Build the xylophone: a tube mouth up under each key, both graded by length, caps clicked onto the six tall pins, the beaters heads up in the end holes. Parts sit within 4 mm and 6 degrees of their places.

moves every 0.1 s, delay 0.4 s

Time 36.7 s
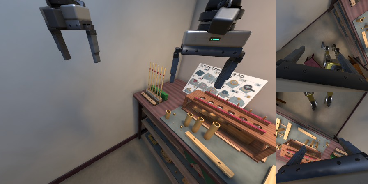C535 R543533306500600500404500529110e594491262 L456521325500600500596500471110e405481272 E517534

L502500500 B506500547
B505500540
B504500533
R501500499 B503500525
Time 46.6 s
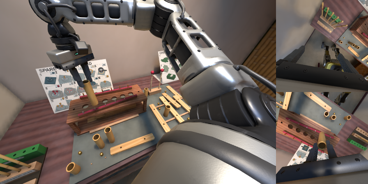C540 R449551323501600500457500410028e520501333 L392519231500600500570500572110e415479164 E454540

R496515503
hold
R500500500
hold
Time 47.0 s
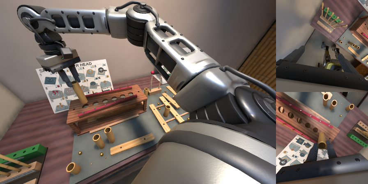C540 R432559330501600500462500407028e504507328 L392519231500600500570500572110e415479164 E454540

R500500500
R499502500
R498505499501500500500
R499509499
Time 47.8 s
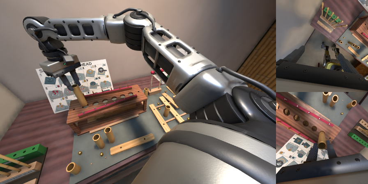C540 R431563330500600500463500407028e503509329 L392519231500600500570500572110e415479164 E454540

R500544500
R500545500
R500540500
R500528500
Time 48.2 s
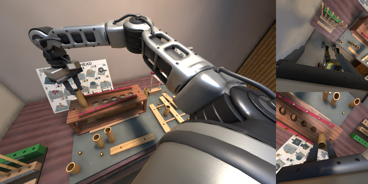C540 R431570330500600501463501407028e503512330 L392519231500600500570500572110e415479164 E454540

R500517500
R500508500
hold
hold
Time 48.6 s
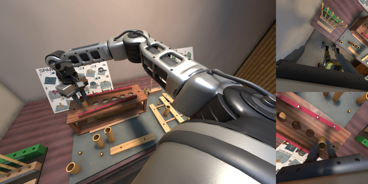C540 R431587330500600501463501407028e502521331 L392519231500600500570500572110e415479164 E454540

R500500500500500500514
hold
hold
hold
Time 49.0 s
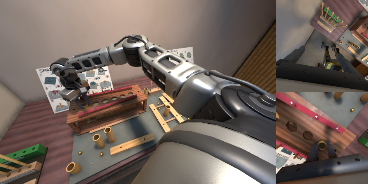C540 R431593330500600501463501407028e501524331 L392519231500600500570500572110e415479164 E454540

R500498500
R501489499
R503478496
R510470488500501500500e510479502
R519470479500501500512e517475504
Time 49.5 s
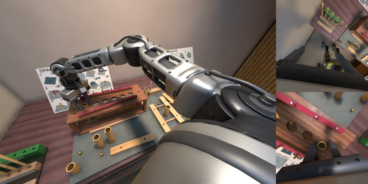C540 R431593330500600501463501407042e501524331 L392519231500600500570500572110e415479164 E454540

R528479472500502500500
R533489469
R535499469499502499500
R537506470499503499500
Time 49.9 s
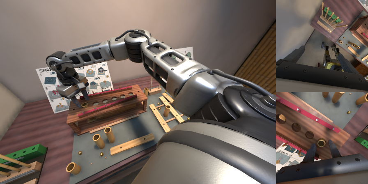C540 R433585328500600501462501407042e504518332 L392519231500600500570500572110e415479164 E454540

R538512472499503500500
R537515473500503500500
R536517474e515500504
R533518476499502499500e512501503
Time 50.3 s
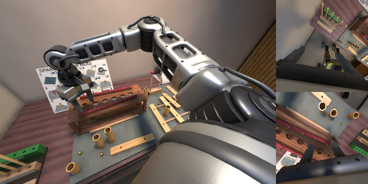C540 R444579317500600501460501408054e514512335 L392519231500600500570500572110e415479164 E454540

R523520483
R511520492
R503512497500500500500
R501504499
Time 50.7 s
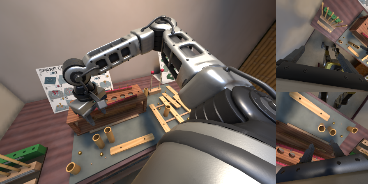C540 R462585303500600501456501410054e523512338 L392519231500600500570500572110e415479164 E454540

hold
R500500500
R500502500
R499509500
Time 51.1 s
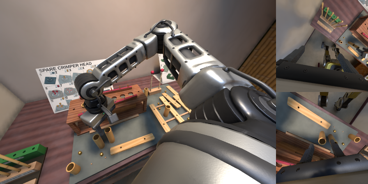C540 R469593299500600500455500411054e524515338 L392519231500600500570500572110e415479164 E454540

R499517500
R499518500
R500514501
R500508500
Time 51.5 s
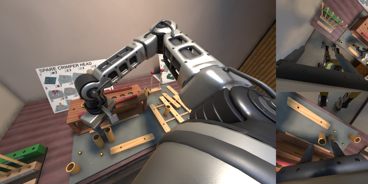C540 R469593299500600500455500411054e524515339 L392519231500600500570500572110e415479164 E454540

hold
R500500500
R500499500500500500460
R500499500500500500460
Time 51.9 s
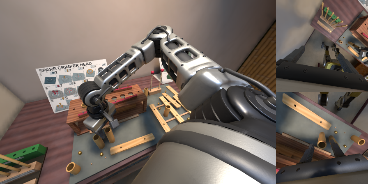C540 R468599299500600500455500411054e522519339 L392519231500600500570500572110e415479164 E454540

R500500500500500500460
R500500500500500500490
R500500500500500500490
R500500500500500500490
